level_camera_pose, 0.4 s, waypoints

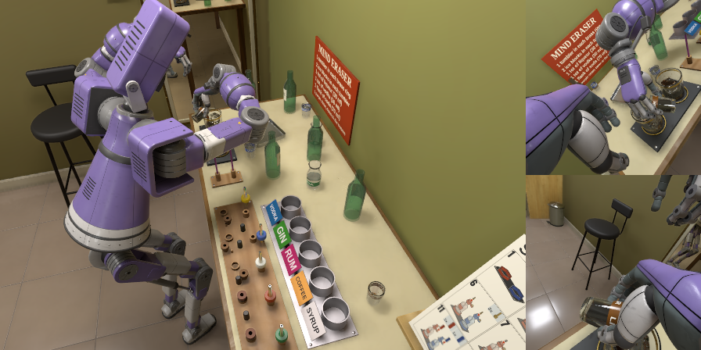R -293 815 1250, -18 96 -19, -72 0 69, 34, tips 17 21 124, 21 70 126, 4 70 126, -12 68 121. L -379 685 1358, 0 100 0, -99 0 13, 40, tips 15 -19 125, 24 -74 125, 6 -75 125, -10 -40 66. Base. Camera 956, -3 69 73, 100 4 0
R427704563482596481428500569034t500500500i500500500m500500500r500500500 L405671589500600500401500513040t500500500i500500500m500500500r500500500 B500500500

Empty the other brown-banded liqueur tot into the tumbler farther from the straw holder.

R427703564467588466428499569019t501534489i499479494m500488496r500496499 L405671589500600500401500513041t499500500
